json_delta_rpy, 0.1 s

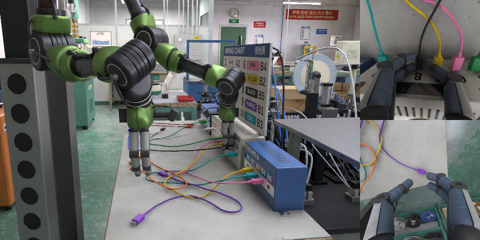R 331 -348 133, 7 -5 -100, 11 -99 6, 28, tips 0 -23 145, 12 21 146, -12 22 147. L 520 85 59, 1 -8 -100, -15 98 -8, 12, tips 0 14 144, 12 -16 147, -12 -15 146. Base. Camera 497 -982 383, -13 97 -22, 99 13 0

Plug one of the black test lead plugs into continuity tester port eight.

{"right": {"position": {"x": 0.6, "y": 0.1, "z": -0.3}}, "left": {"position": {"x": -0.1, "y": 0.1, "z": 1.1}, "grip": 0.12, "thumb": {"thumb_x": 0.0, "thumb_y": 0.9, "thumb_z": 0.1}, "middle": {"middle_x": 0.0, "middle_y": -1.0, "middle_z": 0.2}}}
